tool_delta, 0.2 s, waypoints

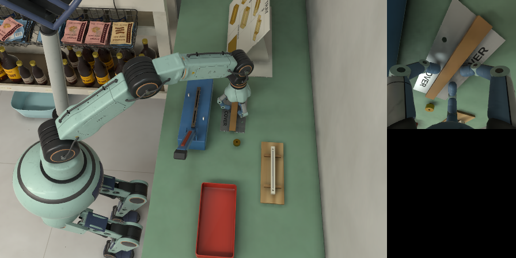R 118 1325 931, 0 100 -5, 99 0 -11, 38, tips 0 -31 132, 21 14 131, -20 14 131. Base. Camera 1334, -3 84 54, 100 4 0

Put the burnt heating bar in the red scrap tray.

R498498477500500500504t500501500i504501501m496500501
